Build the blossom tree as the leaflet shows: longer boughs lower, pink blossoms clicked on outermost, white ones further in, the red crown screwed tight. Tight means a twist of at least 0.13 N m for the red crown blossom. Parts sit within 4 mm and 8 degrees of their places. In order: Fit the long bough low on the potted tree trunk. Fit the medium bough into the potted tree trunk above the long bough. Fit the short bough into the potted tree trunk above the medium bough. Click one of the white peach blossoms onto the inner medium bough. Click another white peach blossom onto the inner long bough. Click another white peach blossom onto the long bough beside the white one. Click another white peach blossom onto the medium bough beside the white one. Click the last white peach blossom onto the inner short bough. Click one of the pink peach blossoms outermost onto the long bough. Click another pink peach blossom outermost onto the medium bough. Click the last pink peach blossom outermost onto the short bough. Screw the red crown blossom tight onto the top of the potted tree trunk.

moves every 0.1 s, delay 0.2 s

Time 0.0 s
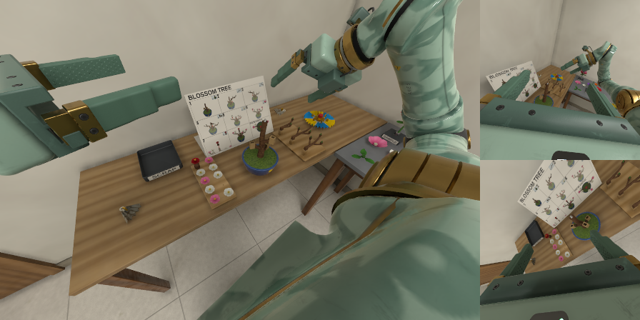C549 R530548352458573553590541515110e603559318 L470518301562507578578499438110e388562231 E460548

hold
B500498499
B501492498
R501500500 L501500500 B503483496
B504475493
B505468490
B506461489
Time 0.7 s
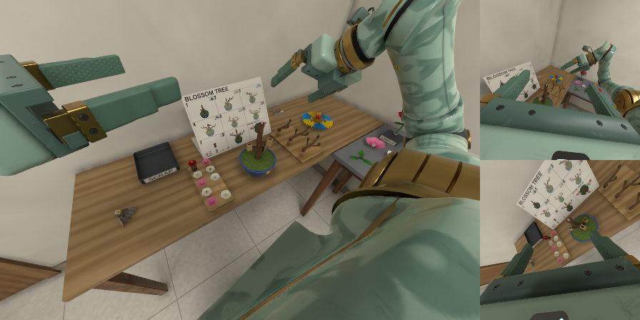C548 R530548352458573553590541515110e604559318 L470518301562506578578499438110e388562232 E460548

B506455488
B507450486
B507447485
B508444484
B508443484
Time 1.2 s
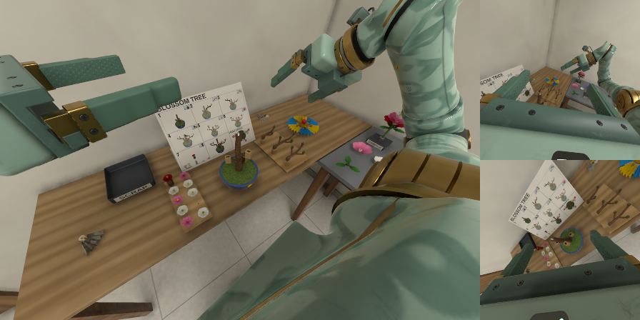C549 R530548352458573553590541515110e601559316 L470518301562507578578499438110e386562228 E460548

B508443484
B508444484
B508446485
B507450486
B506455487
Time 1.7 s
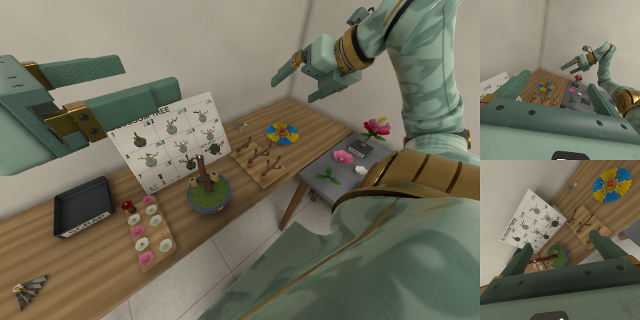C549 R530548352458573553590541515110e601559316 L470518301562507578578499438110e386562228 E460548

B505461489
B505468491
B504475493
B503482495
L499499498 B501490497
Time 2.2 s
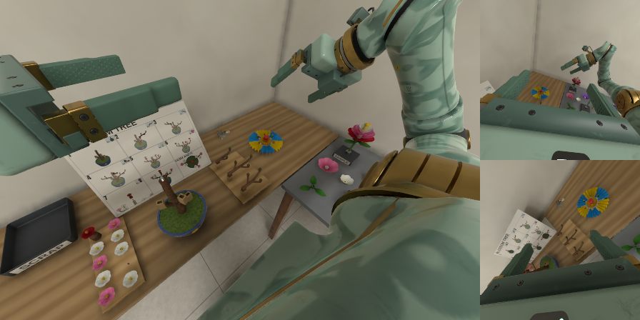C549 R530548352457573553590541515110e602559317 L470518301562507578578499438110e387562229 E460548

hold
hold
hold
hold
hold
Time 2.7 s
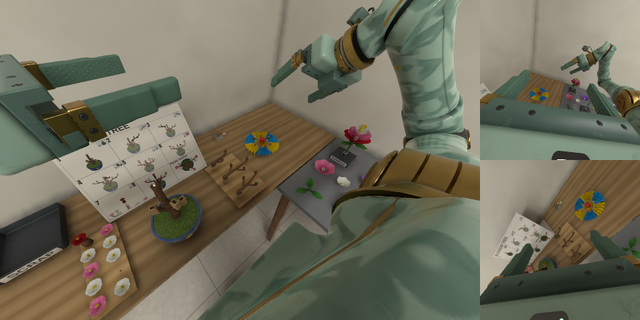C549 R530548352458573553590541515110e603559318 L470518301562507578578499438110e388562231 E460548

hold
hold
hold
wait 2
R500499500
R498499501500501501500
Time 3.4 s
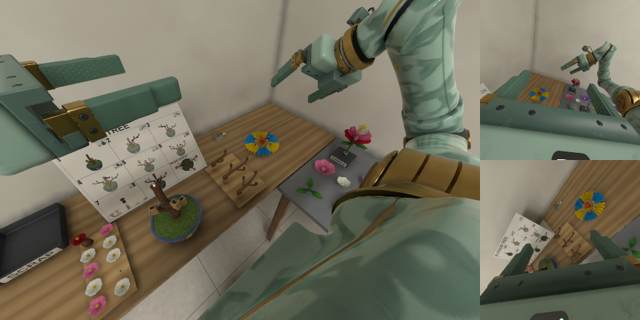C549 R530548352458573553590541515110e603559318 L470518301562507578578499438110e388562231 E460548

R497499504500501502500
R495498506501502504500
R493497508501503505500
R492497511501503506500
R490496514502504507500
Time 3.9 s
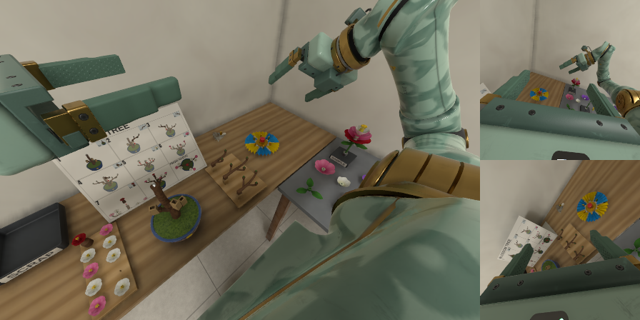C549 R528547354456571555588545513110e603560318 L470518301562507578578499438110e388562231 E460548

R488495516503505508500e499499502
R487493518504505509500e499499502
R487492520505504510500e497501502
R486491522507504510500e497502502
R484489524508504511500e497501503
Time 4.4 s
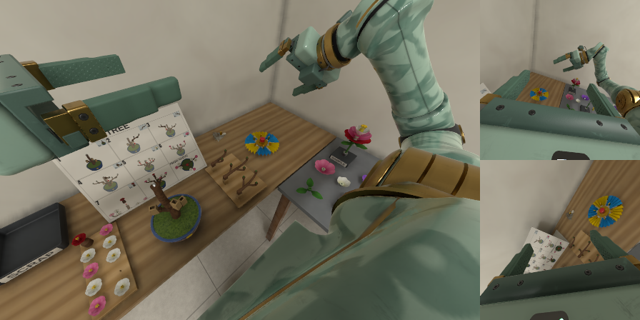C549 R522545363451562561582557509110e602559320 L470518301562507578578499438110e388562231 E460548

R483487525510504511500
R484486527512503511500
R484484526514502511500
R483482524516500510500e496502503
R481481522518499508500e497500504
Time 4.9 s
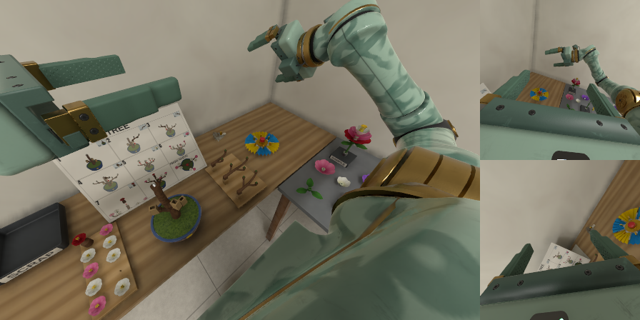C549 R513539377445540573570570515110e600559322 L470518301562507578578499438110e388562231 E460548

R480481518520498507500e496501504
R479482514522496506500e496503503
R478484508523493503500e496503503
R476488502524491500500e496502503
R474493497524490498500e495499504
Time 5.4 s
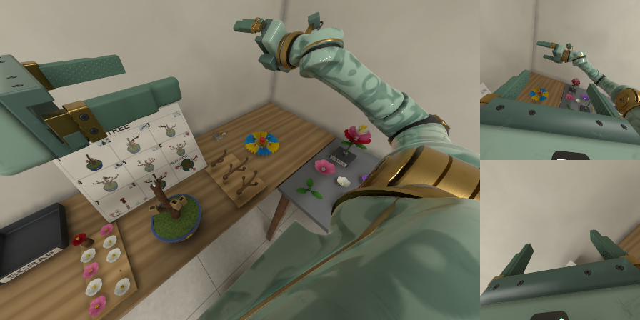C549 R502530387438505579560568543110e598559324 L470518301562507578578499438110e388562231 E460548

R472498492524489496500e496499504
R472507488523487493500e498498503
R473517485521486489500e498496503
R474527482519485486500e500496502
R477537481518484483500e500494502
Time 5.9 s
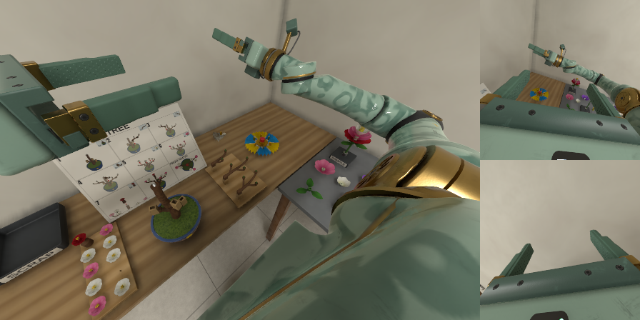C549 R487530383422480560551537578110e596558326 L470518301562507578578499438110e388562231 E460548

R481548481516483480500e501492502
R487558481513484476500
R494567482511485473500
R503573484509485472500
R511576486507485470500e502494500
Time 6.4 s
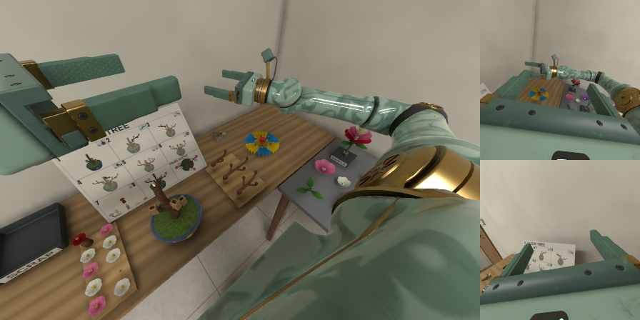C549 R477555373405499530530495595110e596555327 L470518301562507578578499438110e388561231 E460548

R519577488505487469500e500495501
R526577489503487469500e498498502
R528572489502487469500e497504502
R526563489501486471500e492509505
R519550488500486475500e488512507
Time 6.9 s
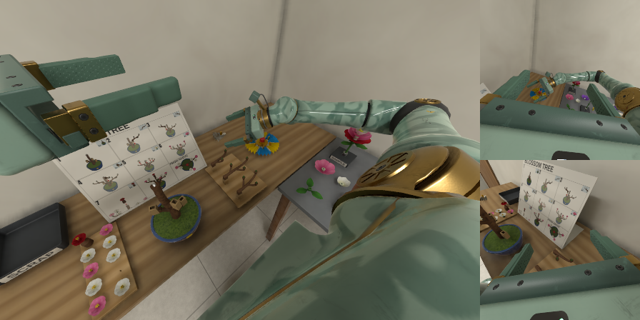C549 R486596366413549507495478597110e596553328 L470518301562507578578499438110e388562231 E460548

R509536487499486480500e484514509
R501525486498486484500e480515510
R495516486498486487500e478514511
R492510487498487489500e477511511
R490506488498487491500
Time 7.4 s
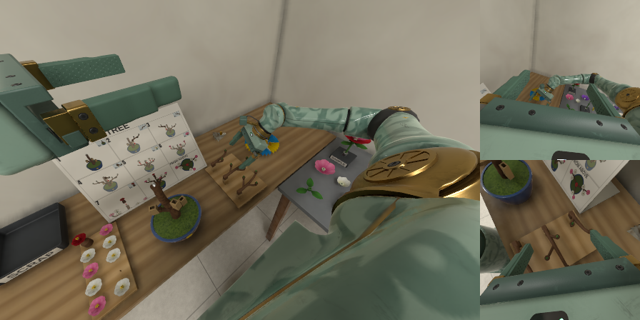C549 R492619360439578487462486592110e589559332 L470518301562507578578499438110e388562231 E460548

R490502489499488492500
R491500490499490493500
R492498492499492494500
R493498493499493495500
R495498495500494496500
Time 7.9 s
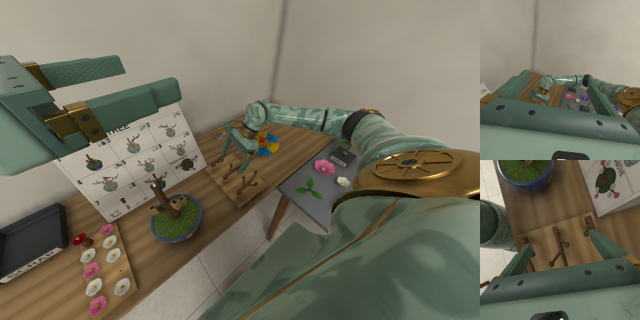C549 R487621354457586473442496581110e577564337 L470518301562507578578499438110e388562231 E460548

R497498496500496497500
R498498498500497498500
R499499499
hold
hold
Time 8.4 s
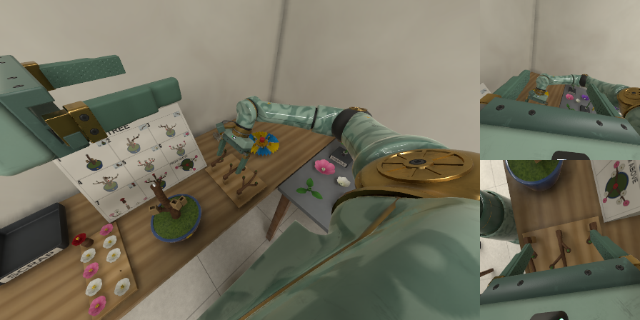C549 R485620352465588470435500576110e571564339 L470518301562507578578499438110e388562231 E460548

hold
R500505498500500500474
R499510497500500500460
R498513496499500500460
R498513496499500500466
R498513496
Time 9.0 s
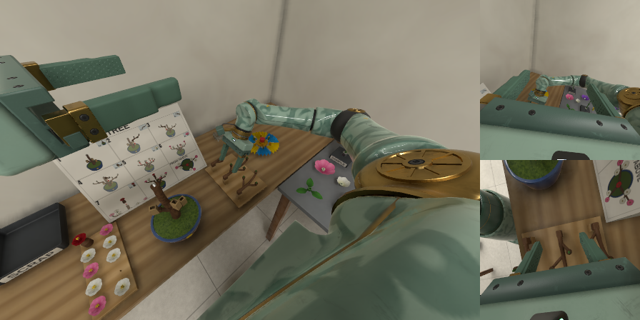C549 R485622352465588469435500576072e570565339 L470518301562507578578499438110e388562231 E460548

R497513496500500500493
R496513496
R496513495
R496512495
R496510496
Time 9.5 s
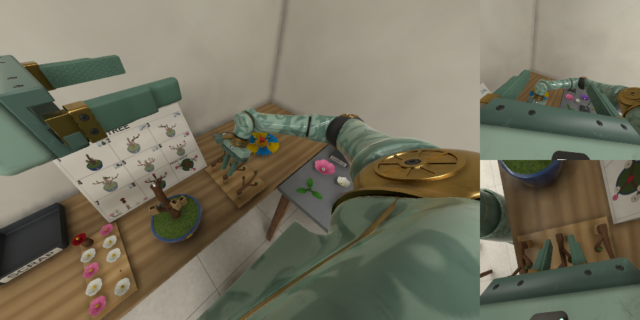C549 R483631349465588468434501575031e568569339 L470518301562507578578499438110e388562231 E460548

R498506498
hold
R500500499
R500500499501500500469
hold
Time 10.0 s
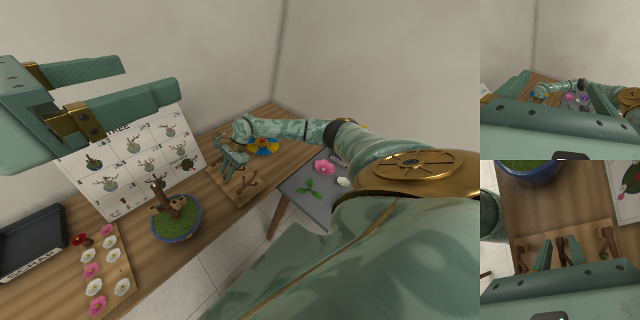C549 R482634348465588468434501576031e567571338 L470518301562507578578499438110e388562231 E460548

hold
hold
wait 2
R501490500
R500481499
R499474498
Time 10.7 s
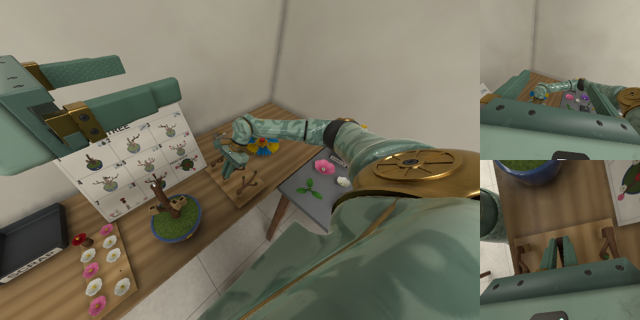C549 R482635348465588469434500576013e567571338 L470518301562507578578499438110e388562231 E460548

R496471496500499500500
R486470488499496500500
R476470480500494500500
R469472474500492500500
R468475472500491499500
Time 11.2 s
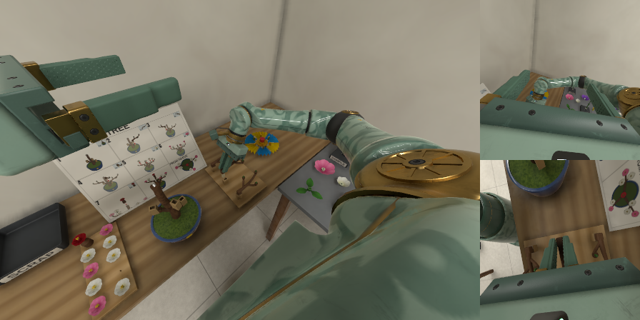C549 R479621346466588468433500574013e566567340 L470518301562507578578499438110e388562231 E460548

R466478471501491499500
R466481471501492500500
R467485471500493500500
R470490473500494500500
R477497479501495500500
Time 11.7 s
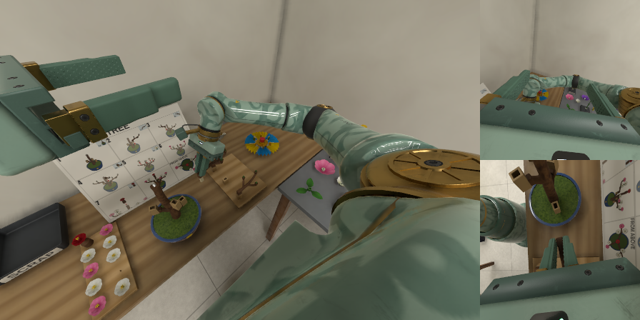C549 R461608331472589465422500563013e549565344 L470518301562507578578499438110e388562231 E460548

R486503485
R494502492500499501500
hold
hold
R500500500
